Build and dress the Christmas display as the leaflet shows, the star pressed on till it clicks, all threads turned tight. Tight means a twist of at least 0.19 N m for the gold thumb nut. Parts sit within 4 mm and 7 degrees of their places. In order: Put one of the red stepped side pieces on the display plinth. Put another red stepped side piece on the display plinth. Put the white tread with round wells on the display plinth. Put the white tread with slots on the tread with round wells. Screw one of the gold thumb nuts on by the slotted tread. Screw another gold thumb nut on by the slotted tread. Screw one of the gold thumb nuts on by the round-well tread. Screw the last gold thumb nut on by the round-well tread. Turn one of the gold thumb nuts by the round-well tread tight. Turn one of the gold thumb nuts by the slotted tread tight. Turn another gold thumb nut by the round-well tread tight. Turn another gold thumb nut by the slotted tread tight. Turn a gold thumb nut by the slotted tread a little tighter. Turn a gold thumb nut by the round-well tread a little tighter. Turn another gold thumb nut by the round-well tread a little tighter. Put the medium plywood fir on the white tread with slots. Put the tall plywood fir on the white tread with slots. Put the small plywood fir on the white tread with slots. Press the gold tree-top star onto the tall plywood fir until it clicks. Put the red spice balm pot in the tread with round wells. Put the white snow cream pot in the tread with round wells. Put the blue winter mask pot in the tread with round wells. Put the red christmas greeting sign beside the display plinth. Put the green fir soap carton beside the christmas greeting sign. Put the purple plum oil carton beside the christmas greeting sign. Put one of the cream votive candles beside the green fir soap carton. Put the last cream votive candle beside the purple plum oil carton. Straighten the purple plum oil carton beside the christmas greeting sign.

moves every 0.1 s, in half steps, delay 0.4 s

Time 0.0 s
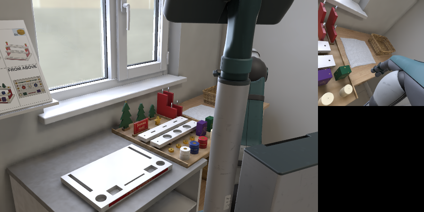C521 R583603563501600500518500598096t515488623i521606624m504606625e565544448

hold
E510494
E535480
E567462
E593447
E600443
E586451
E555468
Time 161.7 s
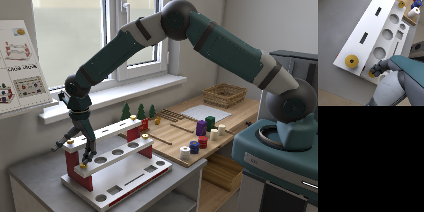C521 R431617453448580470569560540096t515488623i524604624m507605625e511509434

hold
Rm498515498
hold
Rm498516497
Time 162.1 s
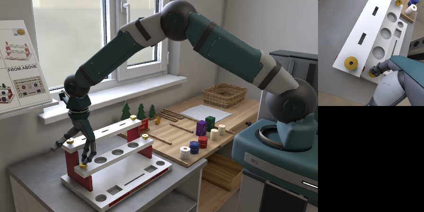C521 R431617453448580471570560539096t515488623i524603625m507605625e511509434

R500502497
R500484497
R507482490501468501500
R516490482501422501500m499503498
R523498481501398501500m501490502
R526500484500390500500m501488502
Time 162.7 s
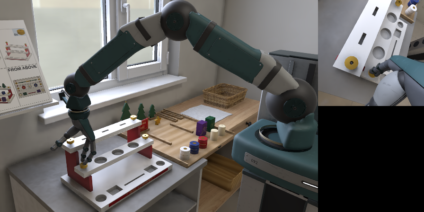C521 R430616453448580471570560539096t515488623i524601626m507608626e511508434

R529500490500388500500m501490502
R533502497500390500500
R531502504500390500500
R531502510500388500500m500499500
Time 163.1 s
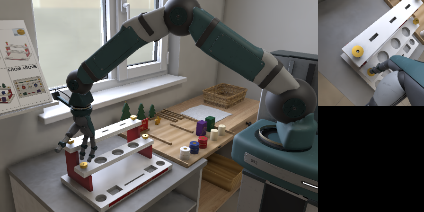C521 R434614449467580450543560567096t515488623i524601626m505617623e513505434

R528502515500388500500
R525502521500390500500
R519502526500390500500
R515502530500388500500
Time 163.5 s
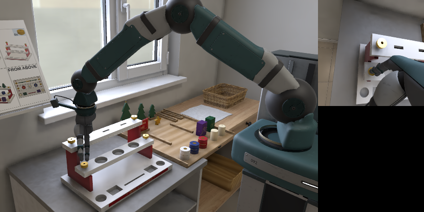C521 R443614448516580442479560577096t515488623i524601626m506607625e514504436

R507502531500386500500
R500502533500386500500
R492502532500386500500
R486502529500386500500
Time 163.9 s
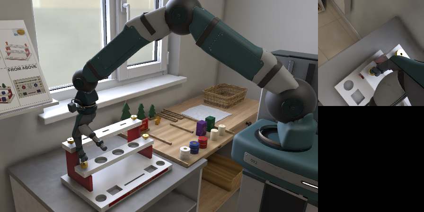C521 R450615453554580473428560536096t515488623i524601626m506607625e514505437

R481502526500386500500
R475502520500384500500
R470500515500382500500
R467500509500384500500
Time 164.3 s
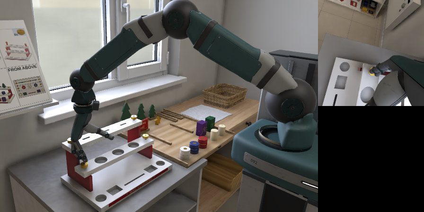C521 R449615463552580530430560461096t515488623i524601626m506607625e512509438

R467502500500384500500
R468502495500384500500
R478510494500418500500
R490522495500468500500
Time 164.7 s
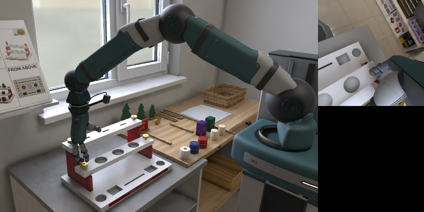C521 R442615468510580559486560421096t515488623i524601626m506607625e510512438

R507520502500528500500
R522514509501582501500
R529512511501612501500m500505501
R531512504500620500500i500506498m500506501
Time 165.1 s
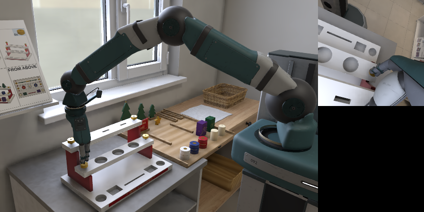C521 R435616468472580553538560430096t515488623i524601626m506607625e509512437

R533512497500620500500i500507498m500507501
R531512490501620501500i500507497m499508500
R527514483500620500500i500507497m499509499
R522514477499620499500i500507497m499509499
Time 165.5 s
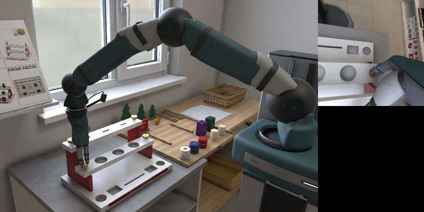C521 R441617468506580560493560420096t515488623i524601626m507602625e509513438

R516514474499618499500m499510499
R511514471499618499500i500507498m499510499
R504514469497616497500i500507498m499511499
R495514469497616497500
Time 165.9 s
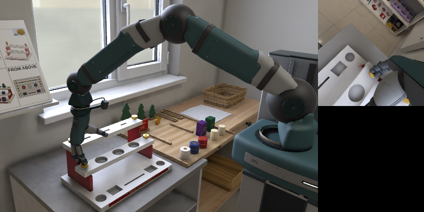C521 R448617464545580539439560449096t515488623i524603625m507603626e510511438

R488514470497616497500m499511499
R484514474496614496500m499512498
R479514478496614496500
R475514482496614496500i501504498m500513498
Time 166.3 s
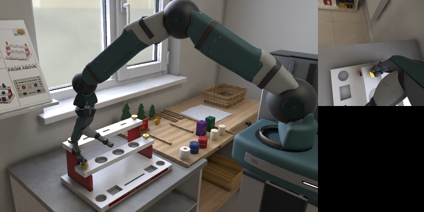C521 R450617455556581485422558522096t515488623i524605624m507604626e513507438

R472514488496614496500i501503498
R470514495496614496500m500513498
R472516499497614497500i500499500m500514498
R472516505497614497500i500499500
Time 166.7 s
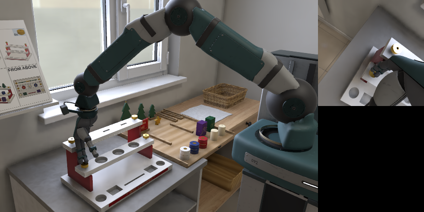C521 R444617449524581447463559572096t515488623i523608623m506604625e513506436

R474516510497614497500
R477516516499614499500m499514497
R485516514499582499500m499515497
R494516505500536500500
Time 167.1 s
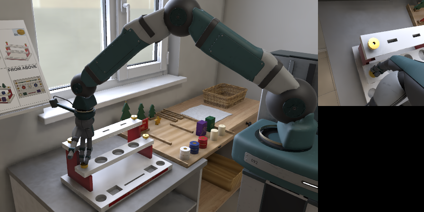C521 R436617449476580445529560574096t515488623i524605625m507605625e512507435

hold
Rm499515497
Rm498515497
hold
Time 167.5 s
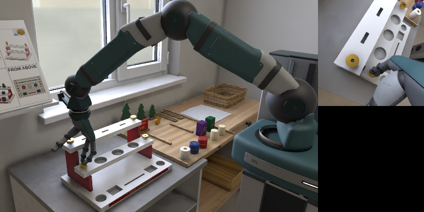C521 R431617453449580469569560541096t515488623i523602626m507605625e511509434

Rm498516497
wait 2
R500496497
R502480496501494501500
R507484488500456503500
R518492481500412503500m500497501
R526500481501392501500m501488503
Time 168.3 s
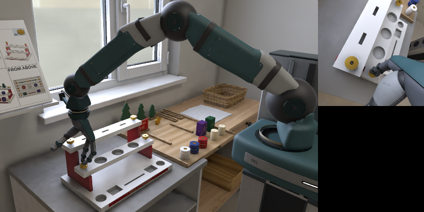C521 R431617453448580471570560539096t515488623i523602626m507606625e511508434

R529500487500390500500m501487503
R530500491500390500500m501491501
R533502497500390500500
R532502505500388500500
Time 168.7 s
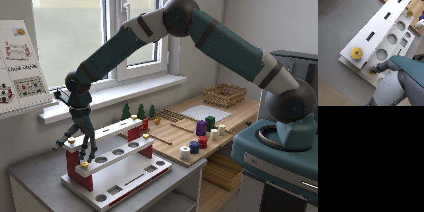C521 R433614450460580455553560560096t515488623i523602626m505620623e512506434

R531502512500388500500
R526502516500390500500
R522502523500390500500
R517502527500388500500
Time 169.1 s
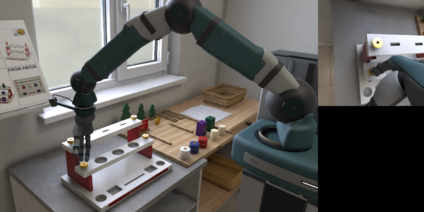C521 R442614447513580441482560578096t515488623i523602626m506606625e514504436

R512502530500388500500
R505502531500388500500
R499502531500386500500
R492502532500386500500
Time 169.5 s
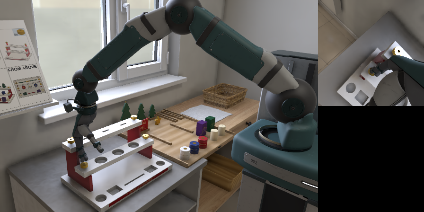C521 R449615453552580471430560539096t515488623i523602626m506606625e513506438

R483502529500386500500
R477502525500384500500
R474502519500384500500
R471500513500384500500
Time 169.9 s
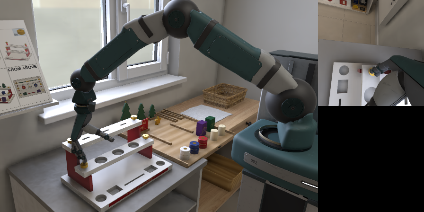C521 R450615460558580515422560480096t515488623i523602626m506606625e512508438

R467500506500382500500
R466502499500382500500
R469504493500392500500
R482512492500432500500
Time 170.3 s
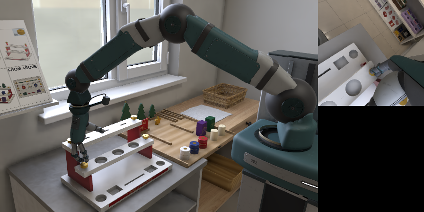C521 R444615468520580557473560425096t515488623i523602626m506606625e510511438

R496522498500484500500
R513516505500546500500
R524514511500594500500
R531512507501616501500m500505501
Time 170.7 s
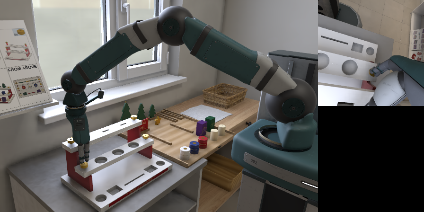C521 R436616468476580555532560427096t515488623i523602626m506606625e509512437

R534512501500620503500i500505498m500506500
R531512495500620500500i500506498m500507500
R530512488500620500500i500508497m499509500
R526512481500620500500i500508497m499509500
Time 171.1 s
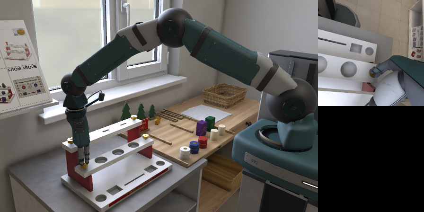C521 R439618468496580560505560420096t515488623i524602626m507602625e509513437

R522512477499618499500i500508497m499509500
R515512472499618499500i500509497m499510500
R508514468499618499500m499511499
R501514469497616497500i500508497
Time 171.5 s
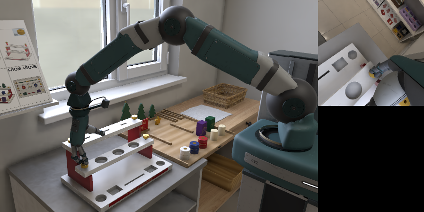C521 R447618465539580546447560440096t515488623i524602626m507603625e510511438

R494514470496616496500m499512498
R488514470496616496500
R482514475496614496500m499512498
R478514479496614496500i501504498m499512498
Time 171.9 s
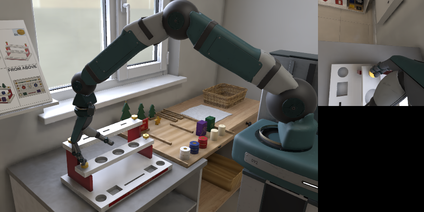C521 R450618458558581500419558502096t515488623i524605625m507603626e512508438

R474514484496614496500m500513498
R471514489496614496500i501502499
R470514495496614496500i500498501m500513498
R470516500497614497500i500498501
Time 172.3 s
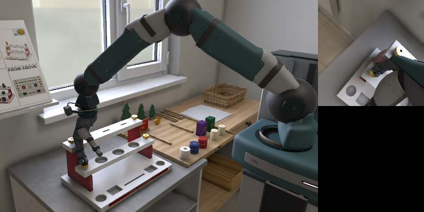C521 R446617449532581451453559566096t515488623i523608623m506604626e513506436

R471516508497614497500m500514498
R475516515497614497500m500514497
R480516516499608499500
R488516511500568500500
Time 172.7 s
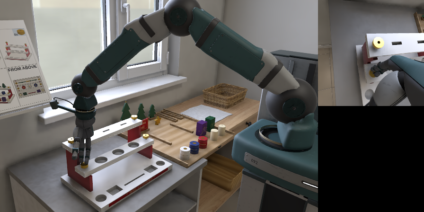C521 R438617448490580441510560579096t515488623i524608624m506605626e513506435

R496516504500526500500m499514497
hold
Rm499514497
R500512497m499515497
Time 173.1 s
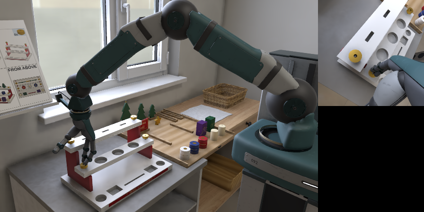C521 R431617452451580465566560546096t515488623i524606624m507605625e511508434

R500496497
R502480496500494503500m498514498
R509482489500456503500
R518490481500412503500m499496501
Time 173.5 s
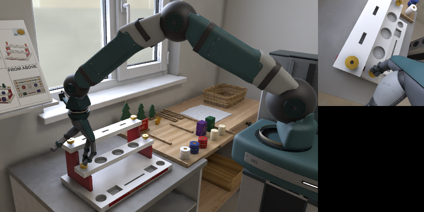C521 R430617453448580471570560538096t515488623i524606624m507606625e510509434

R526500481501392501500m501489502
R527502485500390500500m501488502
R530502491500390500500
R534502498500388500500
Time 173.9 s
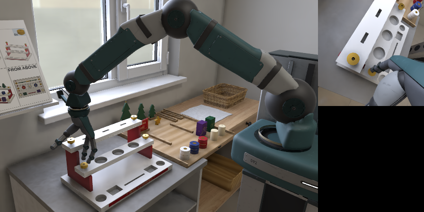C521 R431614451452580463564560548096t515488623i524606624m506620623e512507434

R532502505500388500500
R529502511500390500500
R526502516500390500500
R523502522500390500500
